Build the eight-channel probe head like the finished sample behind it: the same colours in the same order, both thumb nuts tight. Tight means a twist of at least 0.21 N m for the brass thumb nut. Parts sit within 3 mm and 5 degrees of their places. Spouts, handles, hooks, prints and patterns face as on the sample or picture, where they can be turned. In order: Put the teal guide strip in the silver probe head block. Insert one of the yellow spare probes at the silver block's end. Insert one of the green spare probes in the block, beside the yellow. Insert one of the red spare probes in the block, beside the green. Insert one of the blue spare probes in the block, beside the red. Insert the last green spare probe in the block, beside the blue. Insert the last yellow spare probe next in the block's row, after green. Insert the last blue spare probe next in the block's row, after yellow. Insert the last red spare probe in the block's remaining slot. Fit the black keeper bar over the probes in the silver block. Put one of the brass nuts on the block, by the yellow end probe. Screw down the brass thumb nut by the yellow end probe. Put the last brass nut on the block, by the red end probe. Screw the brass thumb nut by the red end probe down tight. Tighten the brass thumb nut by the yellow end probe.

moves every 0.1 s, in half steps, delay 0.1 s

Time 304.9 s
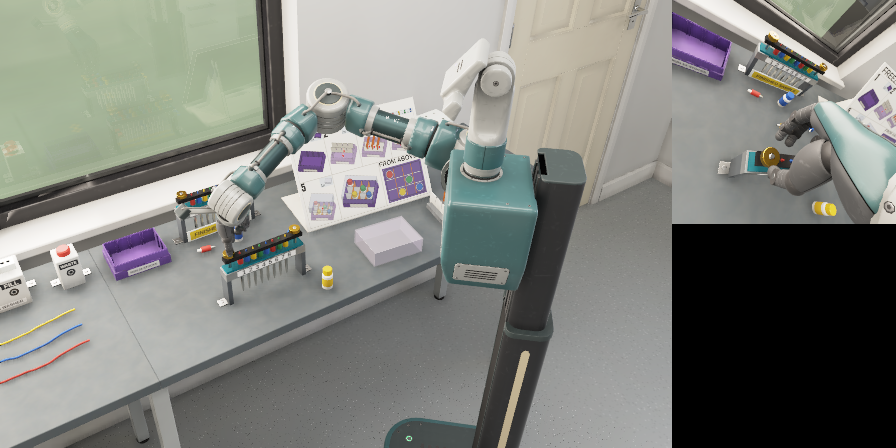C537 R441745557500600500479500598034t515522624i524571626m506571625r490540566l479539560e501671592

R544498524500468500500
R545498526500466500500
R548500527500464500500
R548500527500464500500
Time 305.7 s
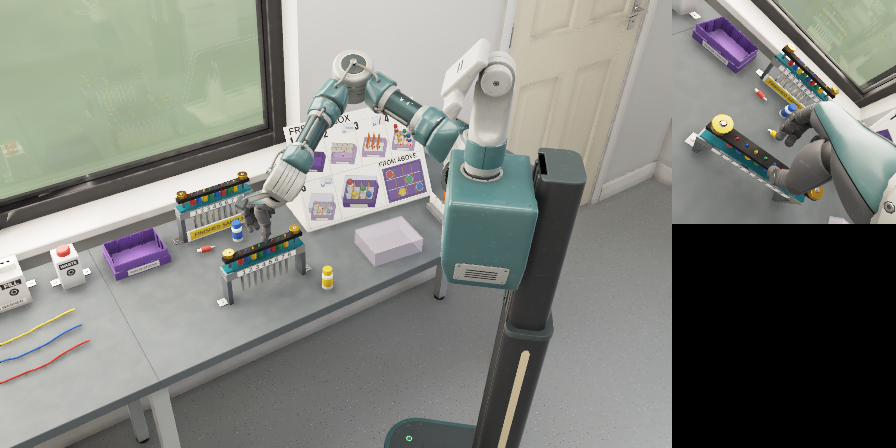C537 R459745569499600500435500576034t515522624i524571626m506571625r490540566l479539560e518665617

R548500527502464499500
R546500528500466500500
R545498526499466498500
R547498525499466498500
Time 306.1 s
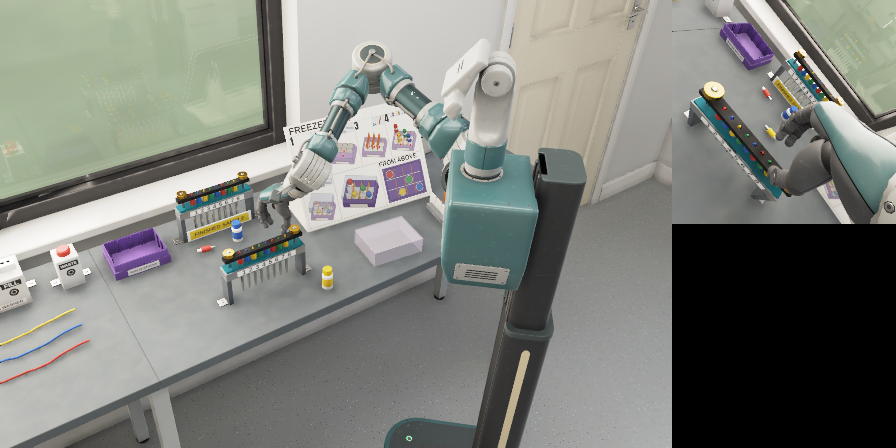C537 R468745575500600500418500557034t515522624i524571626m506571625r490540566l479539560e531666629

R542498521500468500500e572532555
R534504518500474500500
R522512511500482500500
R512518505500490500500
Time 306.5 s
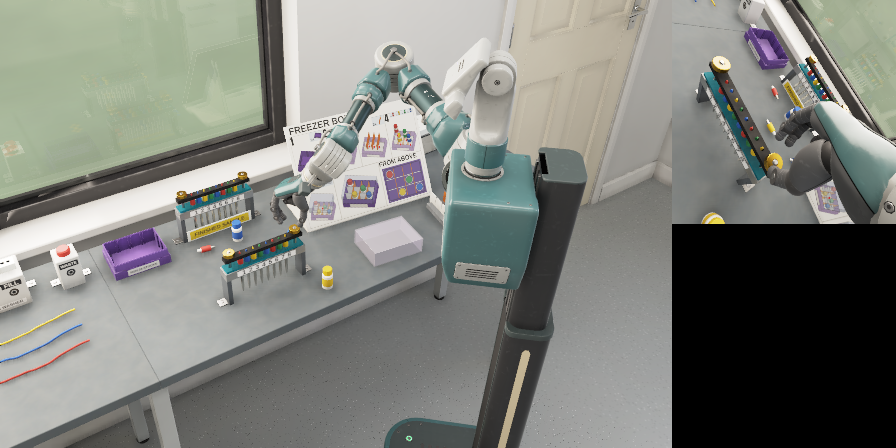C537 R476746580500600500408500539034t515522624i524571626m506571625r490540566l479539560e542672638

R506514499
R504506498
hold
hold
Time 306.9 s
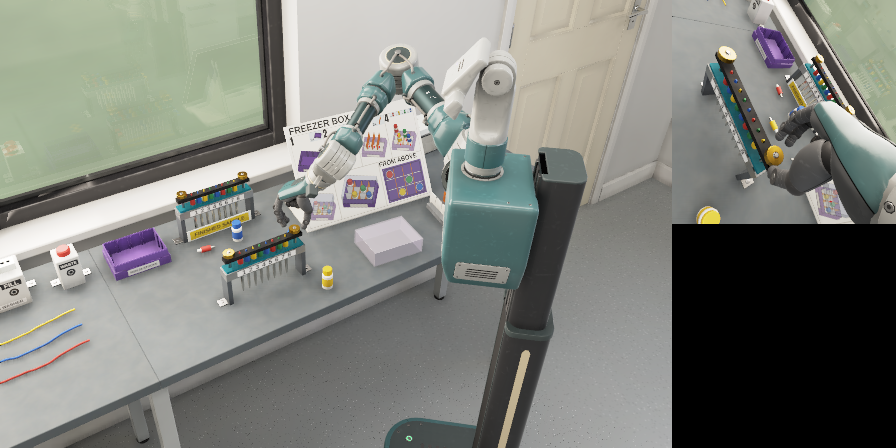C537 R477748581500600500407500536034t515522624i524571626m506571625r490540566l479539560e543673638

R501506497
R499514498
R499518498
R502516499
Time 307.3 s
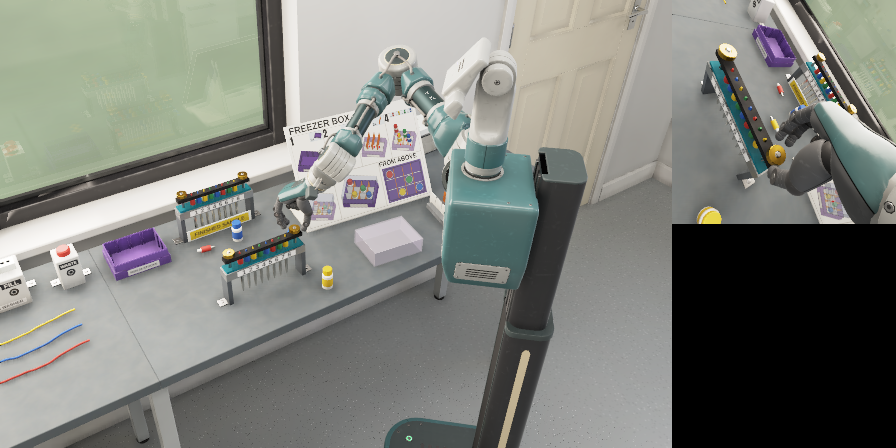C537 R477751581500600500407500536034t515522624i524571626m506571625r490540566l479539560e542674638

R504510498e501516502
hold
R501500497
hold
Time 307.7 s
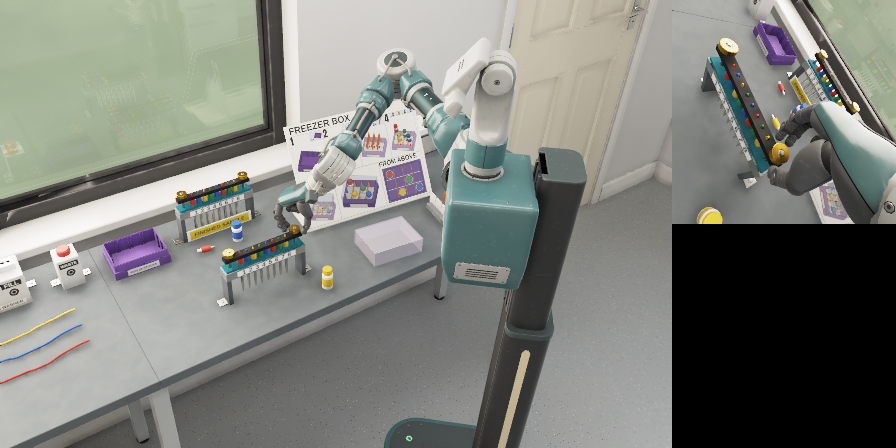C537 R477752581500600500407500536034t515522624i524571626m506571625r490540566l479539560e542676638

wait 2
Rt500505500i500493499m500495500
Rt500510500i500488499m500489500
Rt500511500i500488500m500489500
Rt500504500i500496500m500495500
Rt501506498i499498499m500498498l500500499
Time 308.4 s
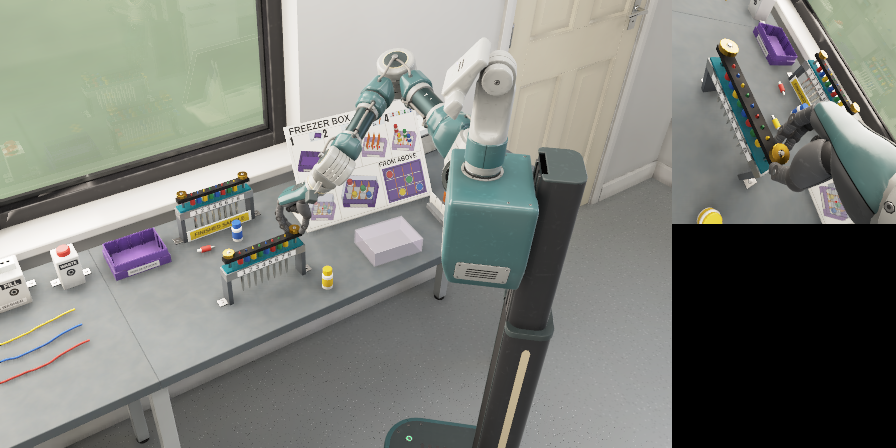C537 R477752581500600500407500536021t515527625i525563626m506563626r490540566l479539560e542676638

Rt502522492i498491496m500491495r500500498l500500498
Rt504535485i497484493m500485492r500500497l501500497
Rt504537483i497482493m499483492
R501498497501510502500i496481493m499482492r500500497l501501497
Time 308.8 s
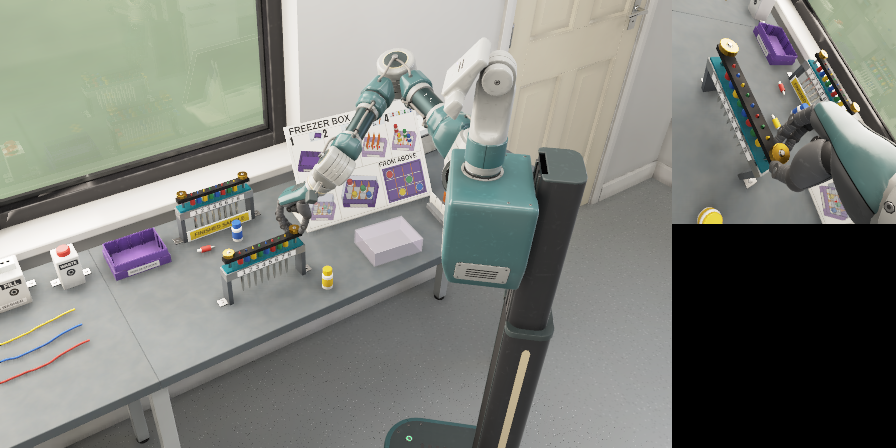C537 R477752581500600500407500536019t516529624i524563625m506563624r491540563l479539557e542676638

R499498498501526502500r500500497
R500498500500540500500t504536484l500500498
R500498500500546500500r500500497l500500498
R501498502502548499500e456494471
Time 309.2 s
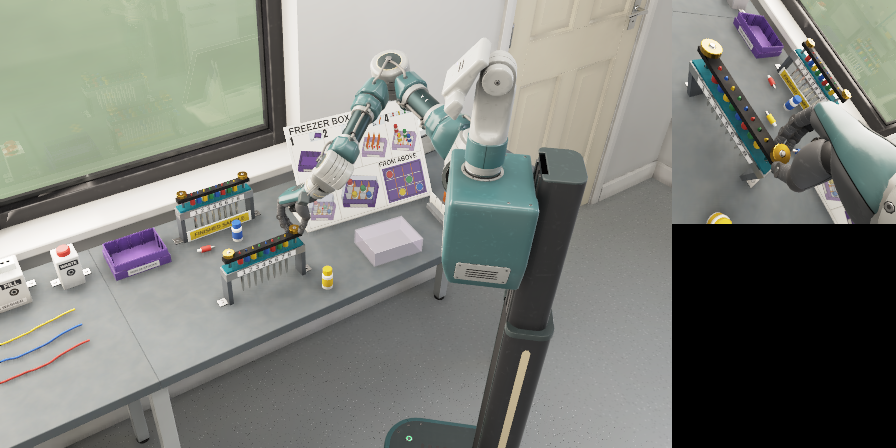C537 R477752580500600499418500557018t512529624i523562625m505563625r491540560l479539555e536676635

R501498502502548499500t509537483r499501497l500501498
R503498501502540499500
R503498501500526500500
R503498501500518500500i498482493r500501499l500501498
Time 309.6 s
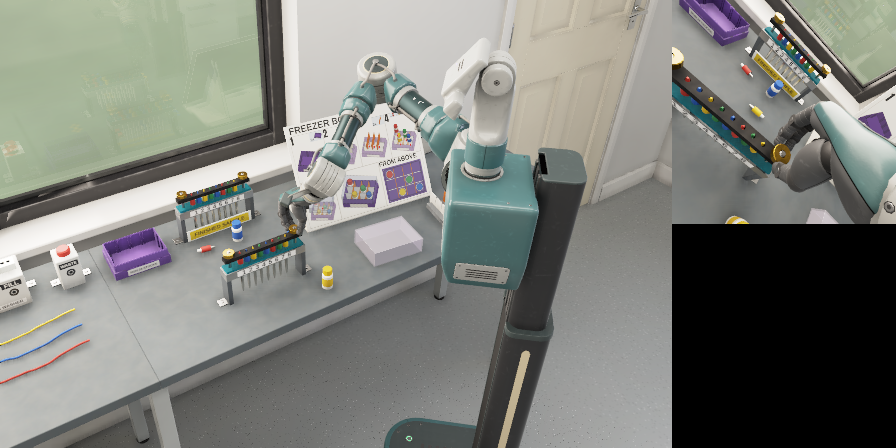C537 R476752580500600500436500577018t512529624i523562625m505563625r490541558l479540553e529676630

R503498501502514499500
R503498501502514499500
R503498501500514500500t510537483r500501499
R503498501500514500500
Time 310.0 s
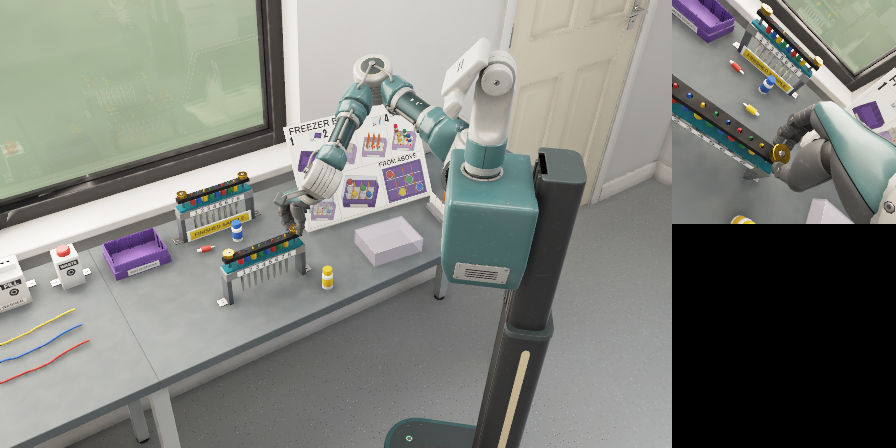C537 R477752580500600500444500583018t512529624i524561625m506563625r490542557l478541551e527676629

R503498501500514500500
R501498502502512499500
R501498502502512499500
R501498502500512500500e494496492
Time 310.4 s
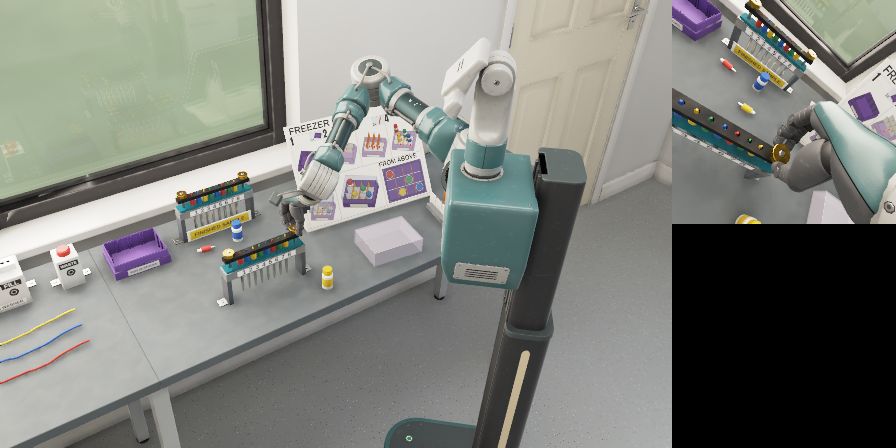C537 R477752580500600500451500587018t512529624i524561625m506563625r490542556l478541551e525676628

R503498501500512500500
R503498501500512500500
R501500502500512500500t511537483r499501499l500501500
R503498501500510500500
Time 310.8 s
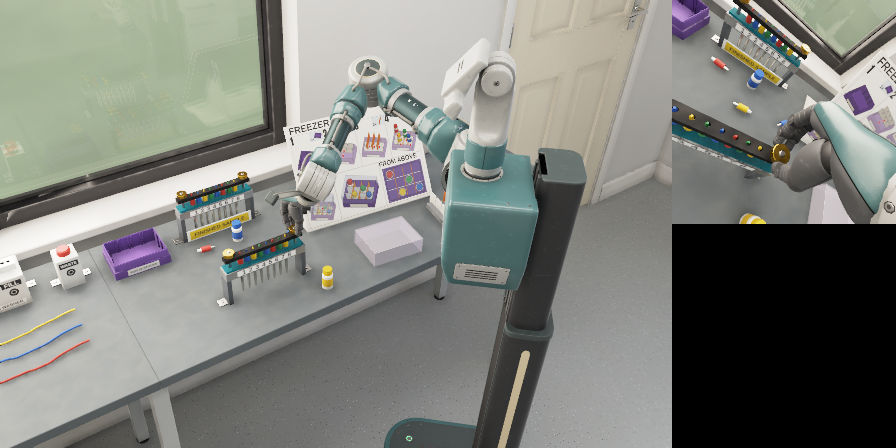C537 R477752580500600500458500591018t512529624i524561625m506563625r490542556l478541551e524676626

R503498501502510499500
R500500500502510499500
R500498500500508500500
R500498500500508500500
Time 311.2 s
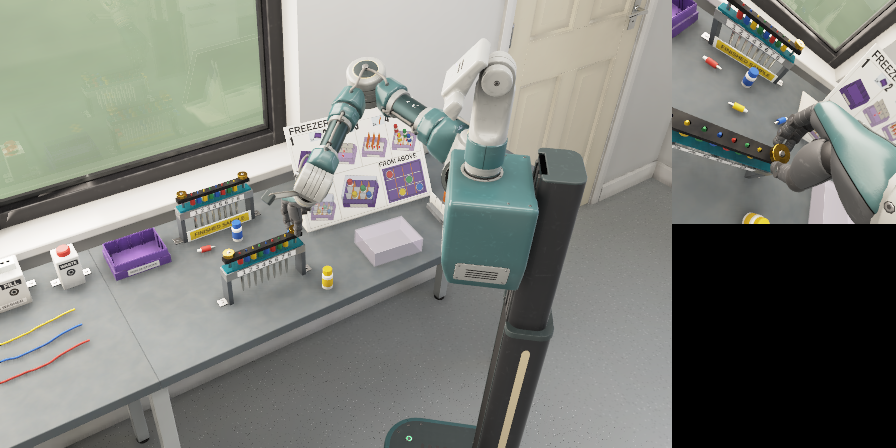C537 R477752580500600500463500593018t513529624i524561625m506562625r489543556l478542551e523676625

R501498502500510500500
R500498500500510500500
R500498500500510500500
R502498499500510500500
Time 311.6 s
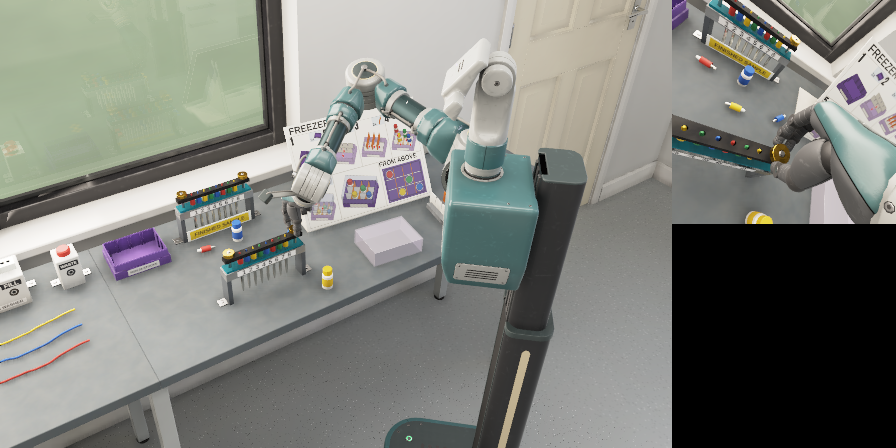C537 R477752580500600500469500595018t513529624i524561625m506562625r489543556l478542551e522677625

R502500499500508500500t511538482i496482492
R501498497500496500500
hold
hold
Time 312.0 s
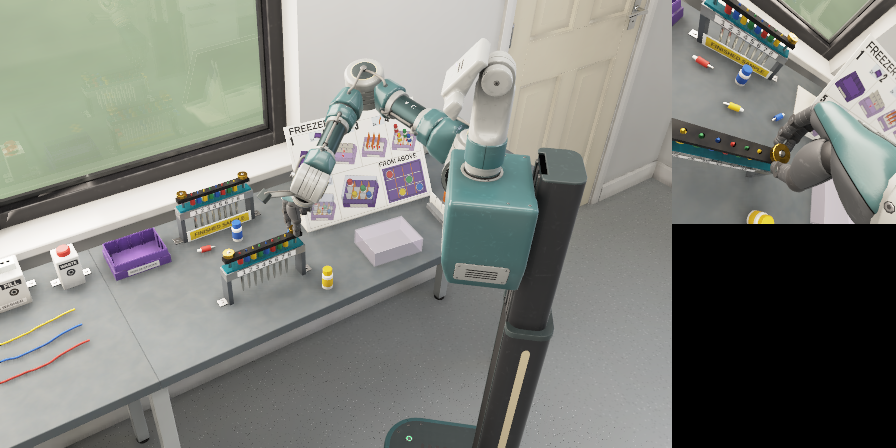C537 R477752580500600500468500595018t514529624i523562625m505562625r489543556l478542551e522677625

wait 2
Rt506522493i499489497m500490496
Rt501502500i500499500m500499500
Rt500499500i500501500m500501500
Rt500499500i499502500m500501500
Rt501499499i499502499m500502499
Rt501498500i500502500m500502500
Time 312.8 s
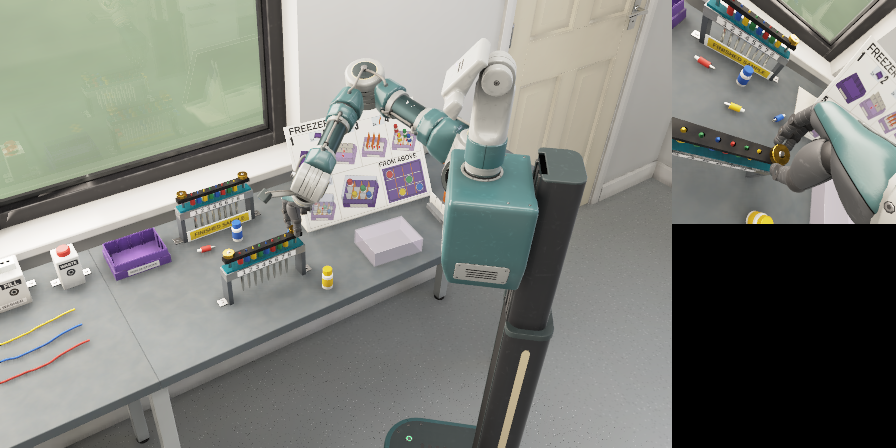C537 R477752580500600500468500595024t513526624i523564625m505565625r489543556l478542551e522677625

Rt501494500i500508500m500508500r500499502l500499501
Rt501495500r500498506l501497503
Rt501497500i500505500m501504500r500499505l501498506
Rt501500500r500499503l501499504
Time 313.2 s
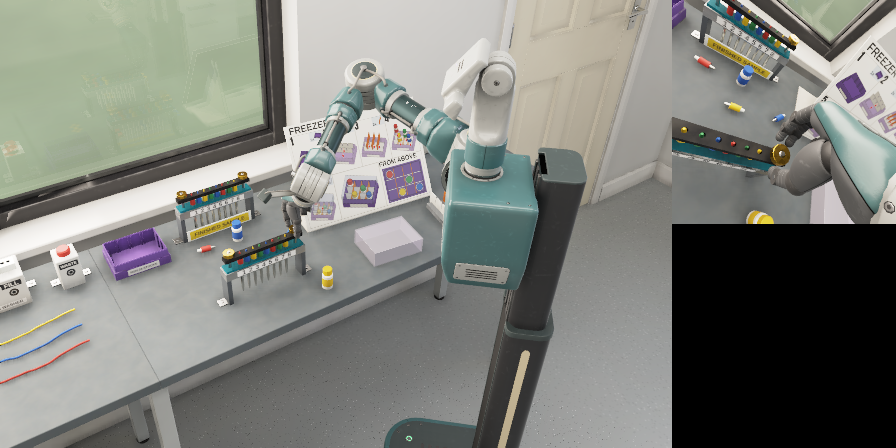C537 R477752580500600500468500595036t514521624i523572625m506572625r490541560l478540554e522677625

R504500498500486500500r501498504l500500502
R504500498500456500500l500500502
R504500498500430500500e549492538
R504498498501420502500r500500502
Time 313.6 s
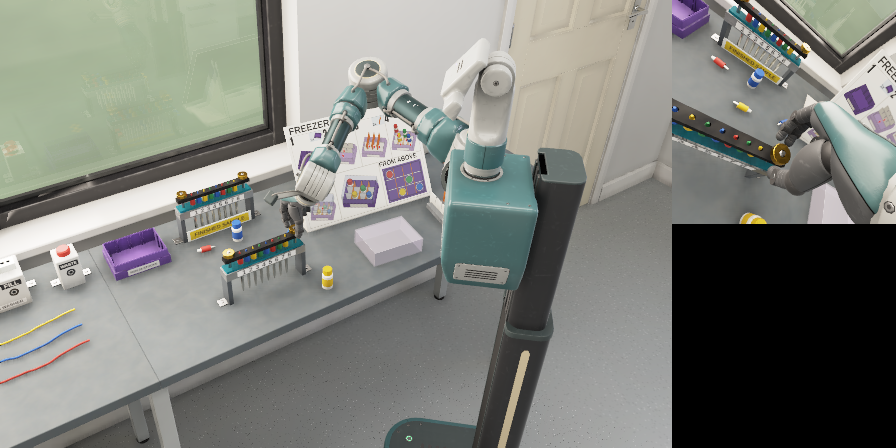C537 R477752580500600500444501583035t515522624i523572625m506572625r491539564l478540557e527676629

R503498496499418503500l500500502
R500498496498418501500r500501502l501499502e576504546
R501498497500432500500
R501498497501464502500
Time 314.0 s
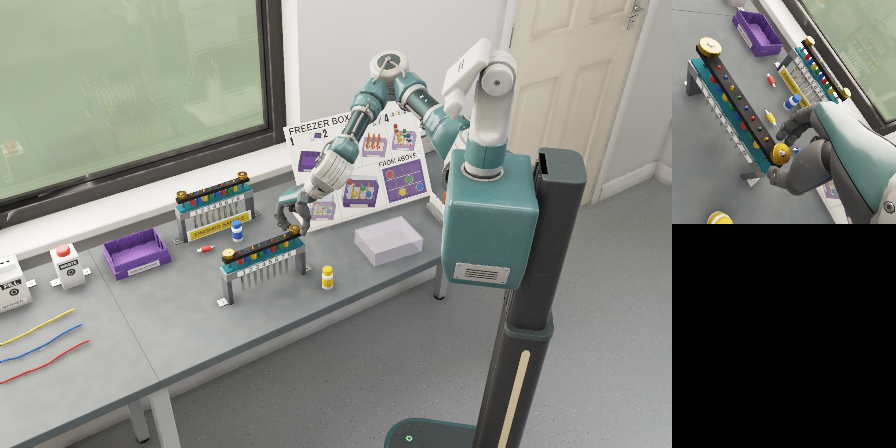C537 R477752581500600500409500541035t515522624i523572625m506572625r491540566l479539559e540676638

hold
hold
hold
R502498499500500500500t500505500i500496500m500495500
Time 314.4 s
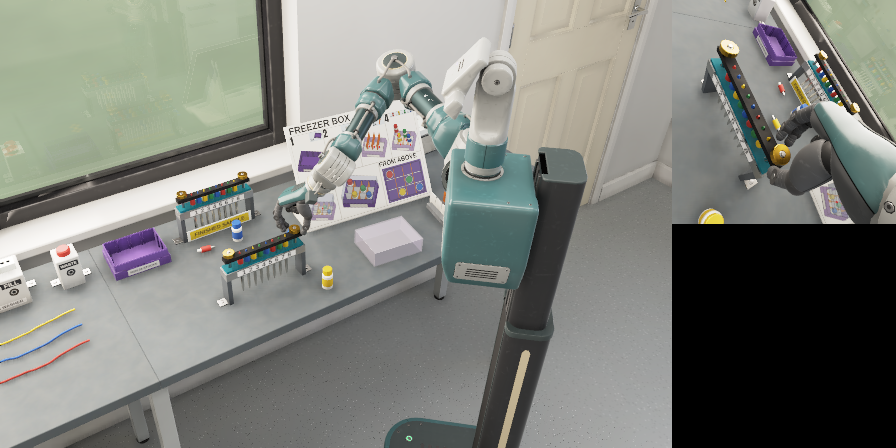C537 R476752580500600500407500537035t515522624i523572625m506572625r491540566l479539559e542677638

R502498499500502500500t500510500i500490500m500489500
R502498499500514500500t500511500i500489500m500488500
R501500497500526500500t500505500i500490500m500495500
R501500497500532500500t500507498i500498499m500496498
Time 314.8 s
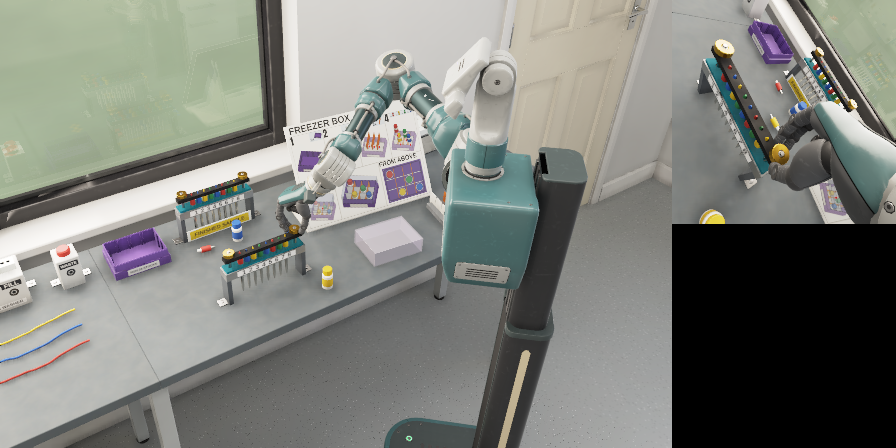C537 R476752581500600500411500545022t514527625i524563626m507564627r491540566l479539559e540676637

R502500499502534499500t503522493i499492497m499489495r499500498l500501498
R504500498502534499500t506535485i498486494m499482491r500500497l500500497e467494479
R501500497500530500500
R502498499500528500500t506534485i497485494m499482491r500500497l501500497
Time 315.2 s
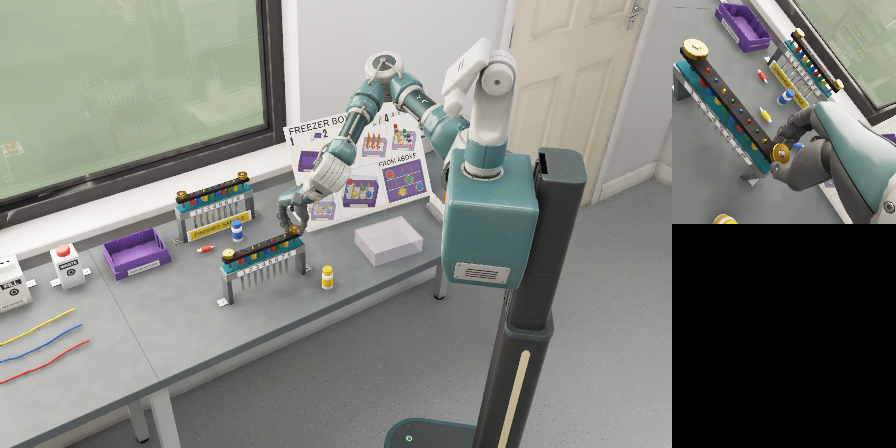C537 R477752580500600500423500564019t513529624i525562625m507564626r490540564l479539557e533676633

R502498499500526500500t508536483i496484493m498480490r500500497
R500498500502524499500l501501498
R502498499502524499500t510536483r500500497l500500498
R502498499500526500500i497485494l500500498
